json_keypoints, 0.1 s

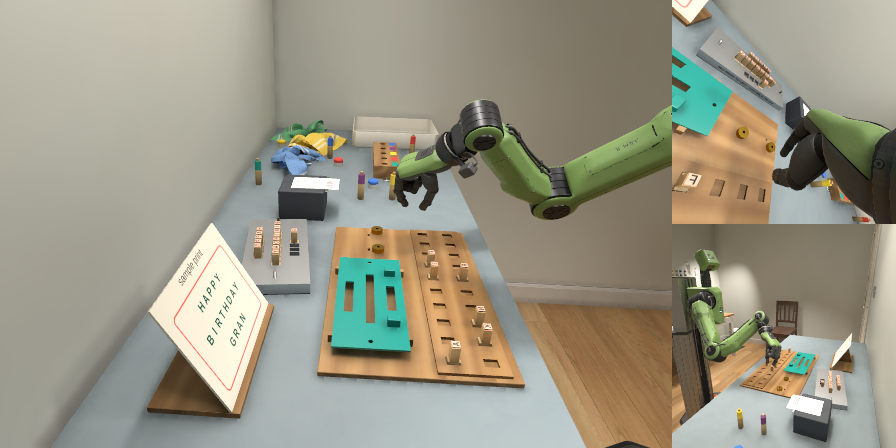R 493 -456 112, -19 -29 -94, 75 -65 4, 10, tips 15 29 124, 15 65 126, 6 43 74, -10 40 66. Base. Camera 948 340 482, -31 -85 -42, -94 33 3
{"arm": {"points": [516.5, -421.4, 224.3, 481.7, -445.9, 111.0, 504.7, -465.9, 112.4], "thumb": [14.6, 28.6, 124.2], "index": [15.4, 65.2, 125.7], "middle": [6.4, 43.0, 73.9], "ring": [-9.7, 40.0, 65.8]}, "base": [0.0, 0.0, 0.000]}

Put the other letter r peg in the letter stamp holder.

{"arm": {"points": [514.6, -420.1, 226.1, 480.1, -444.5, 112.8, 503.3, -464.5, 114.2], "thumb": [14.7, 29.2, 124.3], "index": [15.3, 64.9, 125.6], "middle": [6.3, 43.1, 73.6], "ring": [-9.8, 40.0, 65.9]}, "base": [-36.5, -1.3, 0.079]}
